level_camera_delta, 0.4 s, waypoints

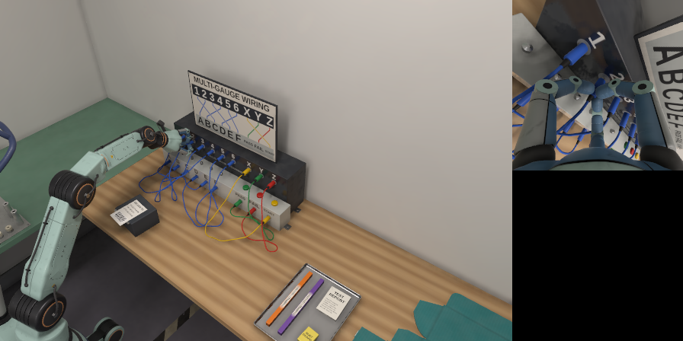R -304 1028 1393, 53 58 62, 85 -40 -34, 7, tips 0 -14 132, 6 3 127, -13 7 132. Base. Camera 1186, -2 65 76, 100 3 0

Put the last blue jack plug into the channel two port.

R500499499500500500501t500498500i501501500m499500500 B500500500
